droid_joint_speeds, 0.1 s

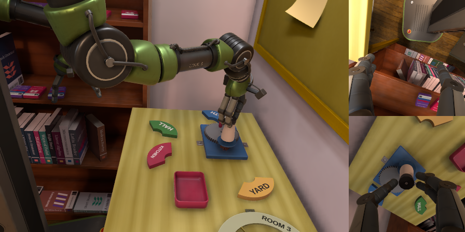R joints -18 10 79 12 -51 160, 566 -46 932, 0 0 -100, -84 -54 0, 37, tips 0 -28 145, 12 27 147, -12 27 147. L joints 0 -46 121 0 -109 0, 106 221 913, 10 0 -100, -100 0 -10, 126, tips 0 75 145, 12 -74 147, -12 -74 147. Torso joints 815. Camera 174 -642 1339, 28 81 -51, 96 -29 7

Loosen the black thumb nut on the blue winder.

[0.00, 0.00, 0.00, 0.00, 0.00, 0.00, 0.68, 0.000, 0.016, -0.003, 0.000, 0.000, 0.000, 0.000, 0.000, 0.000, 0.01, 0.00, 0.00, 0.00, 0.00, -0.01, 0.00, 0.000, 0.000, 0.000, 0.000, 0.000, 0.000, 0.000, 0.000, 0.000, 0.000]
